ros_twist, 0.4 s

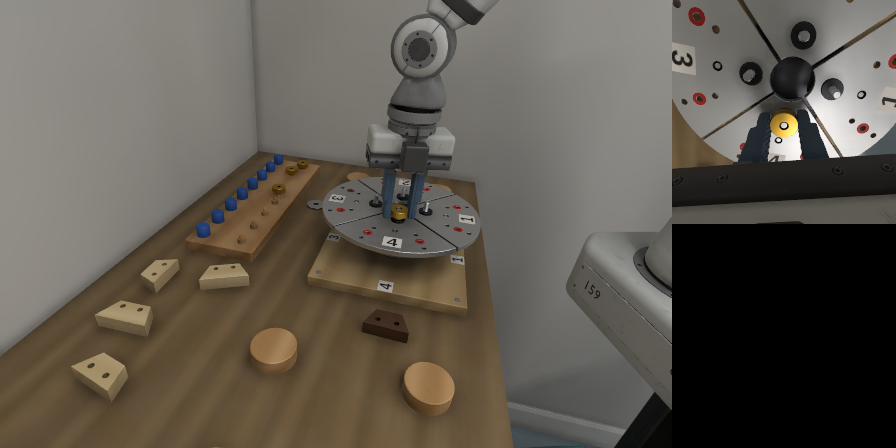R 421 -168 115, 0 0 -100, -100 4 0, 27. Base. Camera 575 338 388, -10 -86 -51, -99 9 6

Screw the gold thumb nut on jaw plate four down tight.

twist: {linear: {x: 0.000, y: 0.001, z: -0.001}, angular: {x: 0.01, y: 0.01, z: -2.23}}
gripper: {position: 0.000}
cmd_vel: {linear: {x: 0.000, y: 0.000}, angular: {z: 0.000}}
